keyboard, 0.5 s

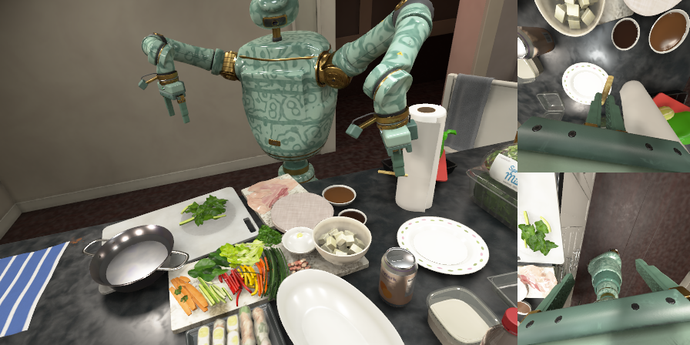R -336 365 1057, 0 100 0, -62 0 78, 110. L 278 412 630, 20 98 -2, 16 -2 99, 9. Camera 614, -7 51 85, 99 13 0

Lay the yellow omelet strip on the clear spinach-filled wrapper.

R> a48 w43 e7 L> a58 r43 w94 k1 q12 j7 x1
